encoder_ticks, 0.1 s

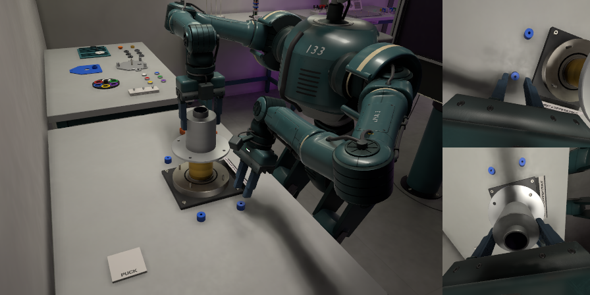R joints 103 18 -90 102 -77 91 -6, 393 -8 194, 0 0 -100, -100 -1 0, 80. L joints 83 42 -98 138 -119 89 103, 335 130 64, 28 3 -96, 9 -100 0, 33. Torso joints 398. Base. Camera 676 739 593, -36 -78 -51, -91 40 2
3217,2252,1027,3211,1166,3086,1980,80,2997,2531,931,3620,694,3059,3216,33,398,0,0,2048

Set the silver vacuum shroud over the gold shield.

3202,2253,1016,3219,1149,3072,1985,70,2996,2531,930,3620,694,3059,3216,33,398,0,0,2048
